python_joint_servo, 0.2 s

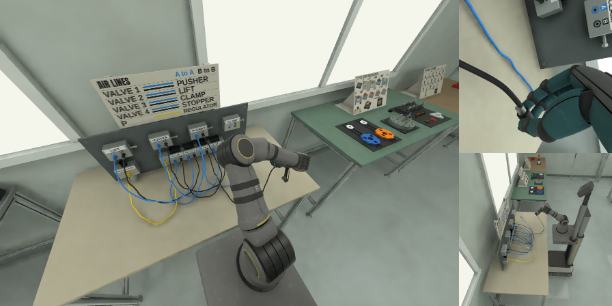R joints -7 53 -71 120 112 69 -149, 389 -305 132, 16 -37 -91, 95 32 4, 8, tips 12 29 104, 20 50 106, 6 50 105. Torso joints 585. Base. Camera 14 126 758, 64 -28 -72, -40 -92 0
arm.servo_j([-0.117, 0.929, -1.246, 2.102, 1.958, 1.208, -2.602])
arm.gripper.move(0.008)
arm.move_thumb(0.012, 0.029, 0.104)
arm.move_index(0.020, 0.050, 0.106)
arm.move_middle(0.006, 0.050, 0.105)
torso.move(0.585)
base.move(0.000, 0.000, 0.000)

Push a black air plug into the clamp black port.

arm.servo_j([-0.129, 0.891, -1.284, 1.945, 1.765, 1.316, -2.550])
arm.gripper.move(0.000)
arm.move_thumb(0.016, 0.045, 0.098)
arm.move_index(0.018, 0.039, 0.102)
arm.move_middle(0.005, 0.044, 0.102)
